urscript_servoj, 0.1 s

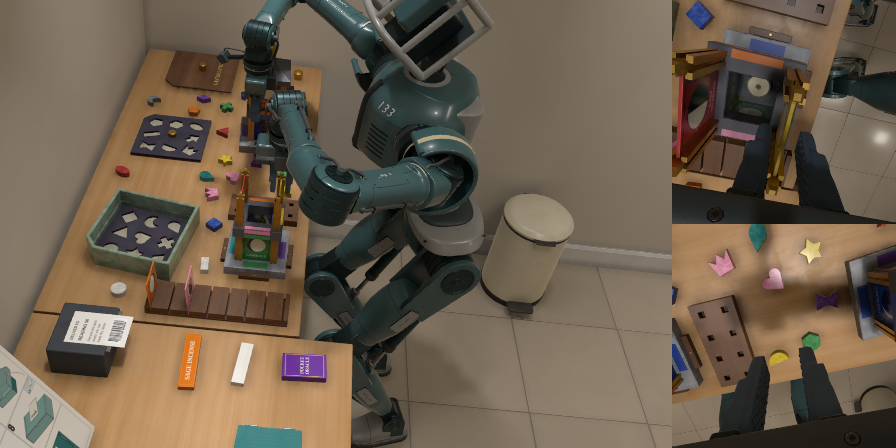R joints 113 52 -102 122 -74 88 79, 368 -188 216, -1 -1 -100, -18 -98 1, 26. L joints 112 35 -98 124 108 -83 -14, 333 92 217, 0 -2 -100, -98 18 0, 21. Torso joints 336. Base. Camera 509 1291 1223, -19 -72 -67, -98 15 12
servoj([1.9721, 0.9007, -1.7759, 2.1326, -1.2996, 1.5435, 1.3821]) # right
rq_move(195) # right
servoj([1.9627, 0.6162, -1.7140, 2.1645, 1.8831, -1.4528, -0.2410]) # left
rq_move(207) # left
set_torso([0.336])
set_base([0.000, 0.000, 0.0000])

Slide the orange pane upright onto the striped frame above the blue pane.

sync()
